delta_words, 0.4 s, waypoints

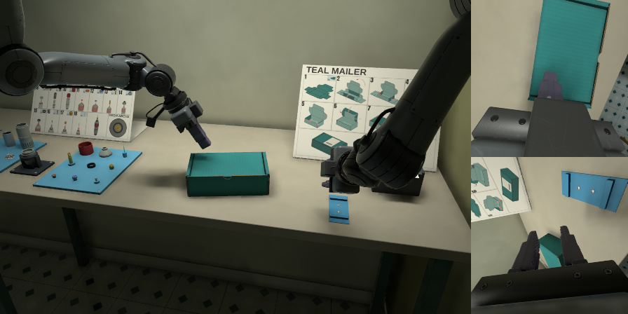R 214 434 738, -8 58 81, -9 80 -59, 36. L -93 430 915, 49 87 2, 0 2 -100, 0. Base. Camera 543, -1 46 89, 100 2 0

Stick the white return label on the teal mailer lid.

R right 54 up 3 near 4 tipaway 6 cw 4 tipright 3 L left 21 up 3 away 8 tipnear 1 tipleft 2
